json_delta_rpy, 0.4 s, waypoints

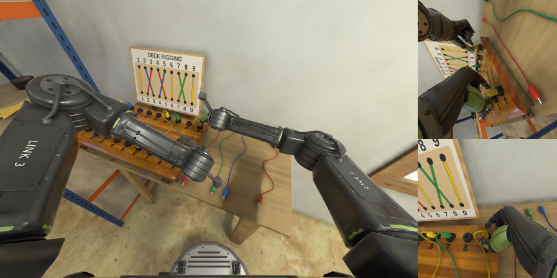R 645 37 95, 35 64 -68, 83 -55 -9, 14, tips 14 26 124, 16 66 125, 6 45 65, -10 42 58, -22 41 52. L 430 123 91, 20 70 -68, -95 30 3, 12, tips 14 -29 123, 15 -67 125, 7 -44 65, -10 -42 58, -22 -41 52. Base. Head 0 46. Camera 105 0 526, 69 0 -72, 0 -100 0

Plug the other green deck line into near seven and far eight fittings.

{"right": {"position": {"x": -10.5, "y": -33.4, "z": 61.9}, "rotation": {"roll": -9.0, "pitch": -1.8, "yaw": 12.4}, "grip": 0.16, "thumb": {"thumb_x": 1.2, "thumb_y": -0.6, "thumb_z": 1.0}, "index": {"index_x": -0.2, "index_y": 1.8, "index_z": 0.1}, "middle": {"middle_x": 0.1, "middle_y": -1.0, "middle_z": 8.8}, "ring": {"ring_x": 0.0, "ring_y": -1.3, "ring_z": 6.5}, "little": {"little_x": 0.6, "little_y": -1.2, "little_z": 5.8}}, "left": {"position": {"x": -12.2, "y": -34.5, "z": 44.8}, "rotation": {"roll": -5.2, "pitch": 9.4, "yaw": -8.6}, "grip": 0.17, "thumb": {"thumb_x": 0.7, "thumb_y": 3.1, "thumb_z": 1.0}, "index": {"index_x": 0.0, "index_y": -1.6, "index_z": 0.3}, "middle": {"middle_x": 0.0, "middle_y": 0.5, "middle_z": 8.7}, "ring": {"ring_x": 0.1, "ring_y": 1.3, "ring_z": 6.6}, "little": {"little_x": 0.3, "little_y": 1.2, "little_z": 5.7}}, "base": {"forward": 0.1, "left": 0.0, "turn_left": 0.0}}
